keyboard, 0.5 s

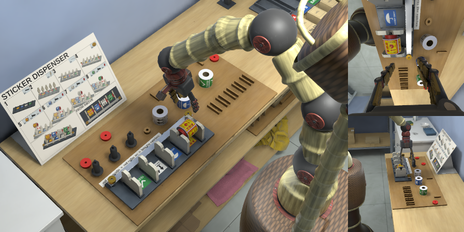R 36 1330 1103, 18 96 20, -74 0 67, 70. Base. Camera 1492, 0 79 62, 100 1 0

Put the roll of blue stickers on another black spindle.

> a3 f21 w104 k10 q1 j9 z3
